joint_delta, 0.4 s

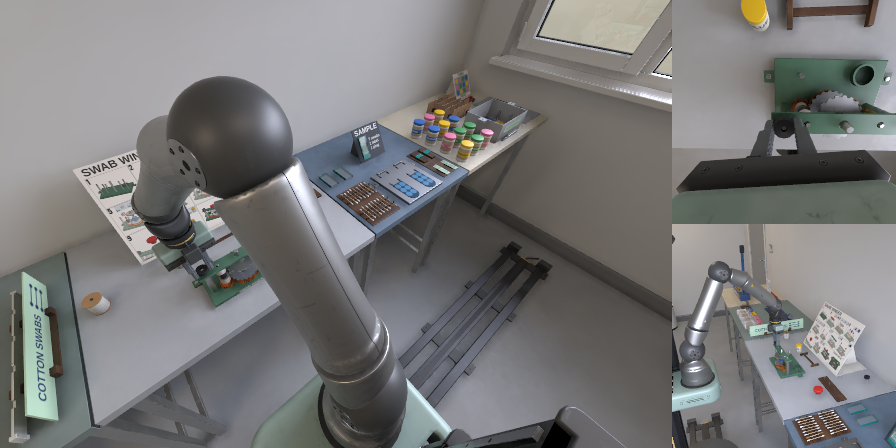R joints -10 22 7 111 -4 47 12, 490 120 114, 0 0 -100, 10 -99 0, 27. Torso joints 444. Base. Camera -6 99 675, 53 -43 -73, -64 -77 0

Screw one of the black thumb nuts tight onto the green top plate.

R412497394503555496957496 B500500500
